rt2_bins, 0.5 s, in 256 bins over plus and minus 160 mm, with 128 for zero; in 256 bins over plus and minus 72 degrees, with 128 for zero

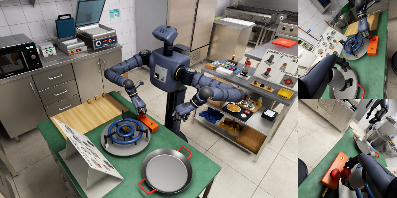R 407 100 963, -4 1 -100, 1 100 1, 25, tips 15 24 124, 25 64 125, 6 66 125, -10 43 56, -22 42 51. L 389 417 1098, 0 0 -100, -71 71 -1, 27, tips 14 -26 124, 24 -67 125, 6 -68 125, -10 -40 66, -21 -40 59. Base. Camera 1079 863 1819, -57 -58 -59, -72 69 2

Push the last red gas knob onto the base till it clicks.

0 110 191 112 129 129 128 226 128 128 128 128 128 128 128 128 128 128 128 128 128 128 128 128 128 128 128 128 128 185 128 128 128 128 128 128 128 128 128 128 128 128 128 128 128 128 128 128
